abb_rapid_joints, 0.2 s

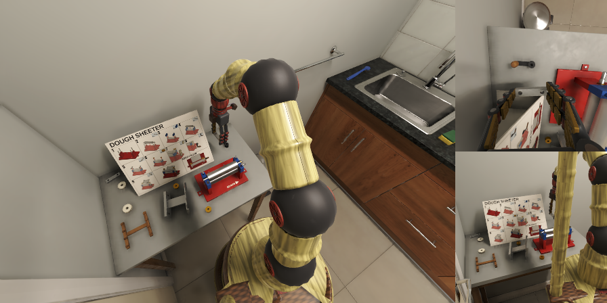R joints -1 19 29 84 5 48 -111, 640 27 992, 0 7 -100, -95 -30 -2, 71. Torso joints 252. Base. Camera 47 169 1732, 54 -18 -82, -31 -95 0
MoveAbsJ [-0.7,18.9,29.0,83.5,5.2,48.3,-110.5], vmax, fine, tool0;
g_MoveTo 71.1;
Set_torso [252.4];
Set_base [0.0,0.0,0.0];

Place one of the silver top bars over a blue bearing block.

MoveAbsJ [0.6,11.5,29.4,89.8,5.4,50.0,-110.3], vmax, fine, tool0;
g_MoveTo 61.7;
